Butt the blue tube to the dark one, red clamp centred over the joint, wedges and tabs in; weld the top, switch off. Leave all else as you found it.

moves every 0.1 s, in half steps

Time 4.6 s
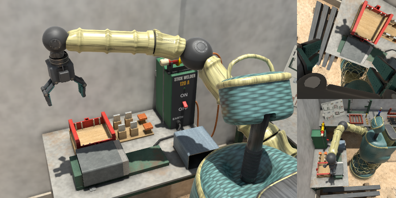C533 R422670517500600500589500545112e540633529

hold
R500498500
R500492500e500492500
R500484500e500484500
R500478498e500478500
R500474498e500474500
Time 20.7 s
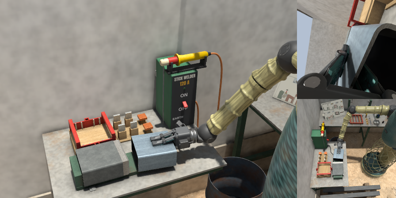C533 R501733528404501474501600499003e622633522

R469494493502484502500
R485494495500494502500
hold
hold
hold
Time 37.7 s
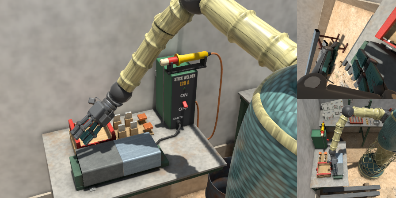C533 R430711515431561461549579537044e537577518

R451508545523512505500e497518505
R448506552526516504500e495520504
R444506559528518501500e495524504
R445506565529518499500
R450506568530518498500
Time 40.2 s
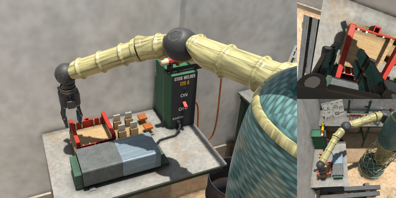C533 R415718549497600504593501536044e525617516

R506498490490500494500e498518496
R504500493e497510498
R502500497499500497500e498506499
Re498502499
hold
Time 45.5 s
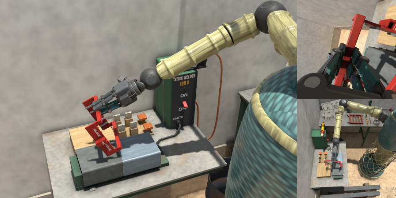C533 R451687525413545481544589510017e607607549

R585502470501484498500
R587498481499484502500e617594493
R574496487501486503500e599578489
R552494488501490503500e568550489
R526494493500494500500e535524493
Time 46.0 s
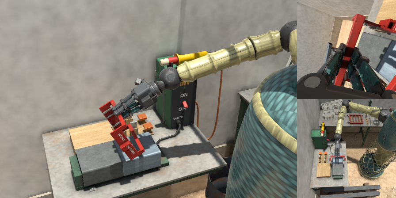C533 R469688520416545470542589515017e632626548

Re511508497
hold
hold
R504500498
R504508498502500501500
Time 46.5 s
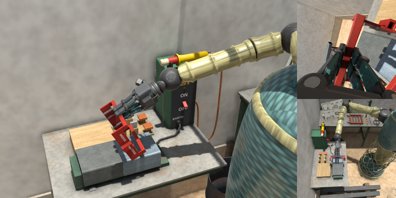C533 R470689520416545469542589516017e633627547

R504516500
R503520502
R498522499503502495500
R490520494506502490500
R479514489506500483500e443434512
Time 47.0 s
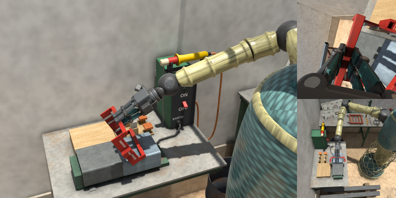C533 R468696520418550472546587518017e629625548

R474510486507498478500e425428510
R471512486510500476500e414416505
R466516486513500472500e391398497
R465522485513500468500e374392487
R465524488514500466500e376408479
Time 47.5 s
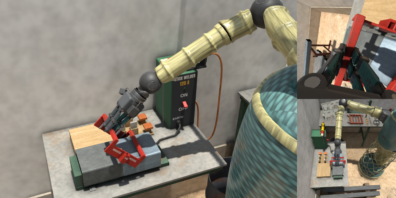C533 R459703516435572477568569525017e602602548

R468526487515500469500e382428473
R471528489515500469500e390452471
R473532490514500466500e393466468
R473534490514498466500
R476536490515498469500
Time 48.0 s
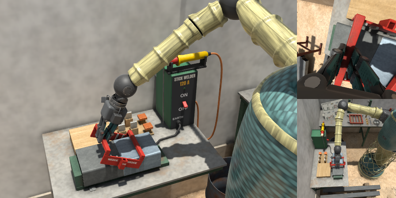C533 R451713514461591486585542532017e573591541

R479538492515500469500
R482540491515500469500
R484540492515500469500e410514460
R487538494514500471500e420518462
R492532495510498476500
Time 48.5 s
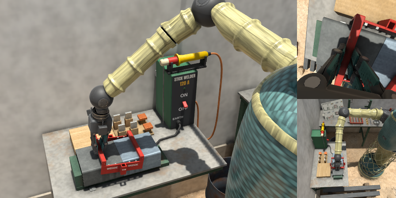C533 R447725512489599497593511535017e548593530

R496524495510498480500
R498516496507498485500
R499510497504500490500
R499502497503500495500
hold
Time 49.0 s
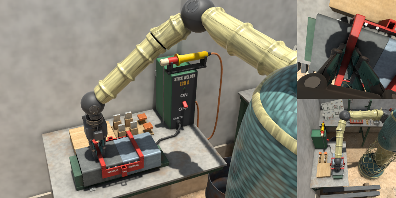C533 R446729512498600501593501536017e539595525

hold
R506496494
R510494495
R510494495
hold
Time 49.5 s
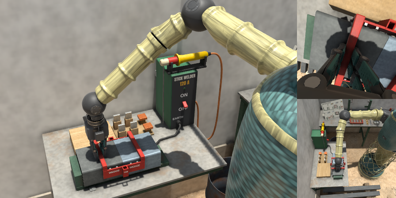C533 R447729511498600501593501536017e540595525

hold
hold
R501500498501500498517
hold
hold
R500502500
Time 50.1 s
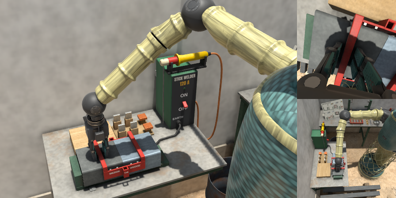C533 R447729511499600502593501536034e539594525

R500498500
R497486501
R496470502
R499456506500496500500e519478507
R500452512498488499500
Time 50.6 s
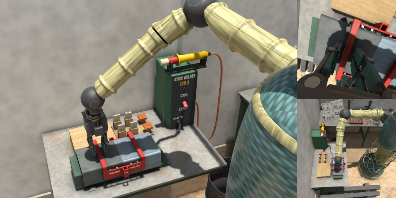C533 R447722512499600502592500538034e541591525

R503466521498478496500
R507482526498468496500
R510492530498464496500
R511492531499462494500e521514516
R511492531499462494500e521516516
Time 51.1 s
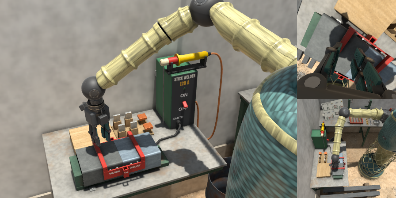C533 R449718519503600500576498565034e546592529

R510494530498462496500e516514512
R511494531498464496500e514512511
R512492529499464494500e512512510
R510492530499462494500
R510492530499462494500
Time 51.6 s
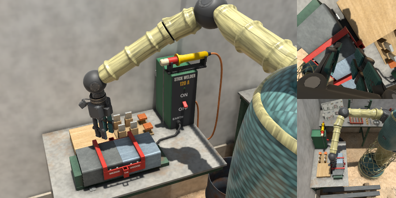C533 R452716528507600500548497588034e550595532

R511492531498462496500
R511492531498462496500
R511492531499462494500e512510507
R510494532499464494500
R513500539499464494500
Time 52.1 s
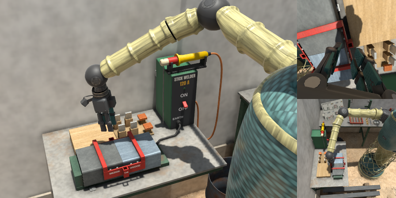C533 R455714537512599501514497599034e553597534

R517508548499462494500
R523522564499462494500
R529534577498462496500e515538514
R530540587498462496500e519544514
R530542587499464494500e511544509
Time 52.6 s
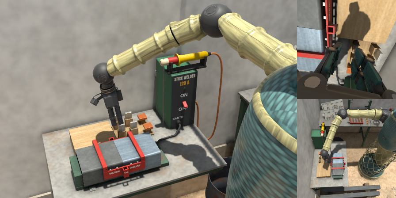C533 R462722557515599504478500597034e557605537

R526534571500472496500e507536507
R519524549501478498500
R509510527
hold
hold
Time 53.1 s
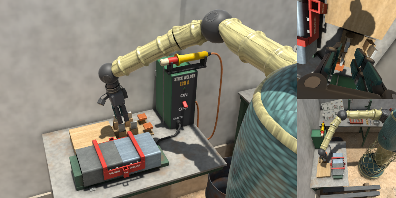C533 R465727567516599506465500594034e558611538

hold
hold
R499512497
R499526497
R499540497
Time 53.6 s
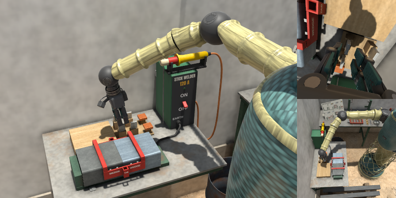C533 R465730566516599506465500594034e557612537

R498544499
R499536497
R499522497
R498508499500500500500
Re500506500
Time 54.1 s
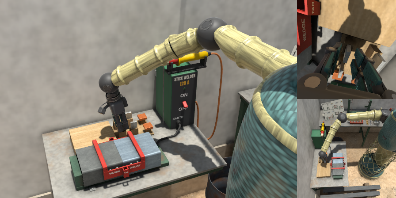C533 R465737566516598505465501594034e555617536

hold
R500498500500500500466
R500498500
hold
hold
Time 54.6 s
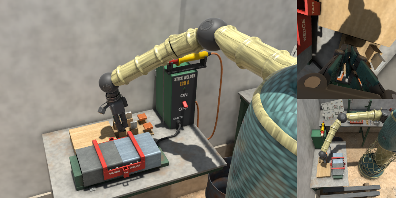C533 R465737566516599505465501594009e555618536

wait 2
R500486500
R500468500
R499446497e515470507
R497430493e515462507
R492418486e514452504
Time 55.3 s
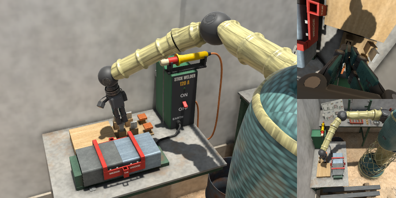C533 R465727566516599506465500594009e557611537

R487412475
R482418461
R473422450
R466446434e482466487
R460470421e472484485
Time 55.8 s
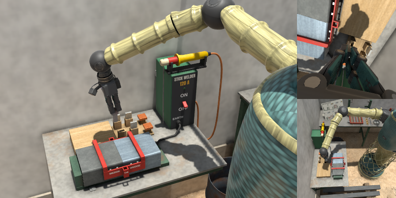C533 R459707554516599506465500594009e557597536

R455490413e463490479
R454500412e457492475
R465516428e462508481
R475526449
R488532474
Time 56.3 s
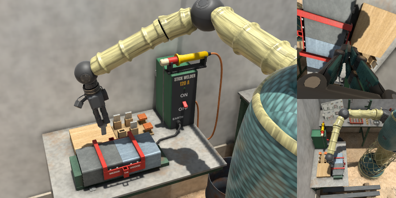C533 R449709534517598506465500594009e547597530

R496526488
R499514494
hold
R500498500
hold
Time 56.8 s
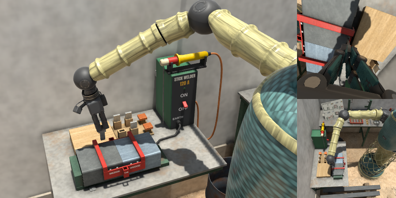C533 R448713532516598505465501594009e545599530

hold
hold
R499500497500498500500
R499506497
R498510499500498500500
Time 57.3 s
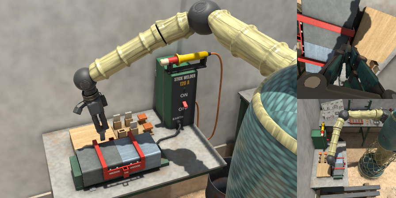C533 R448714532516598505464501593009e545600530

R500510500
R500508500
R501508498
R499510497
R498510499
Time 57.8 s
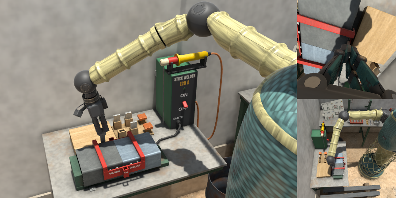C533 R448717532516598506464501593009e544601529

R500510500
R500510500
R501510498
R501510498e499512502
R500510500e501514503
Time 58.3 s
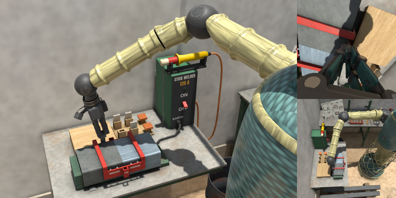C533 R448720532516598505464501593009e544603529

R500510500
R500508500
R501510498
R501510498
R500510500
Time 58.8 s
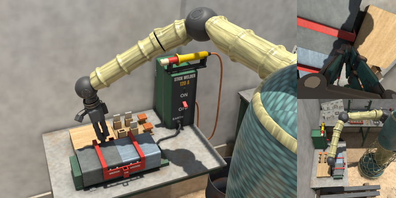C533 R448723532516599506464501593009e543605529

R500510500
R501512498
R501512498
R500512500
R498512499
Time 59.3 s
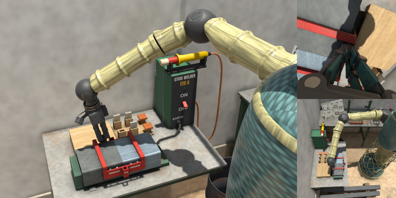C533 R448726532516598506464501593009e542607529

R498512499
R500510500
R501510498
R501508498
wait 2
R500500500500500500500
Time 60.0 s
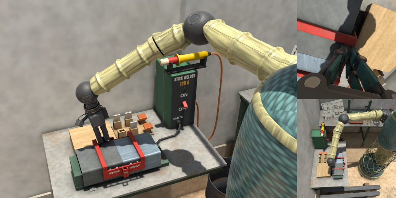C533 R448728532516598506464501593009e542608529

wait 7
R500500500500500500513
hold
hold
hold
R501496498
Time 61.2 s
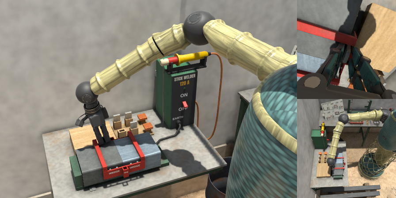C533 R448728532516598506464501593022e542608529

R499486497
R500474500
R505460508
R514458518500500500512
R532476539e535486520
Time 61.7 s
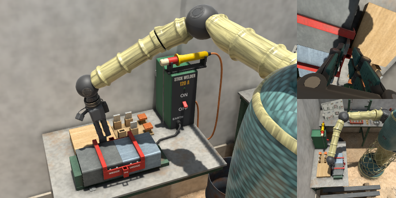C533 R450720534516599506464500593026e544603530

R547496558e545498526
R557512571e550508529
R560516578e551508527
R564520578e550512526
R563516577e552514526
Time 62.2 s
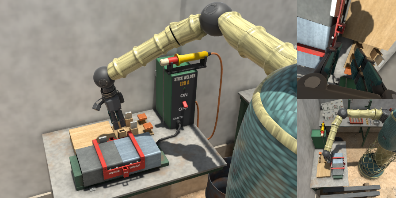C533 R465723553516599506464501593034e558604537

R563518577e549516524
R558516574500502500500e545512519
R547512558e534510514
R532508539
R514504516
